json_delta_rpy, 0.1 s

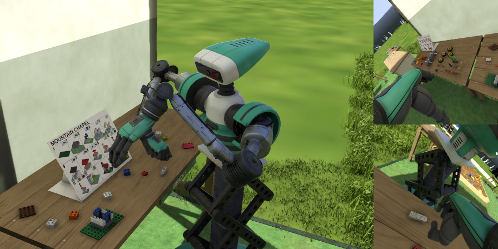R 206 -253 869, 1 -1 -100, -60 80 -1, 13, tips 17 27 106, 18 66 107, 6 43 74, -10 40 66, -21 39 60. L 543 230 1239, 0 0 -100, -100 0 0, 96, tips 15 12 123, 21 -106 124, 4 -106 125, -13 -107 122, -28 -104 102. Base. Camera 890 1122 1798, -47 -77 -43, -86 50 3

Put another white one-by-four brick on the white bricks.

{"right": {"position": {"x": -3.7, "y": -0.7, "z": -12.0}, "rotation": {"roll": 0.3, "pitch": 0.0, "yaw": 1.6}}}
